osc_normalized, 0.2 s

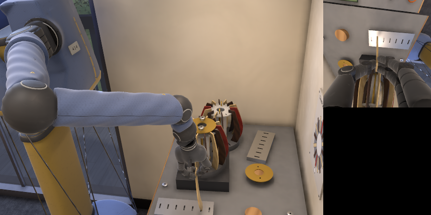R 673 -362 217, 7 31 -95, -100 4 -6, 0, tips 0 -12 175, 15 9 178, -15 9 177. Base. Camera 780 -1311 1071, -19 84 -51, 98 16 -10

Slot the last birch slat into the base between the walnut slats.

[-0.003, 0.002, 0.082, 0.000, 0.000, 0.000, 1.00, 0.000, 0.000, 0.000, 0.000, 0.000, 0.000, 0.000, 0.000, 0.000, 0.000, 0.000, 0.000]
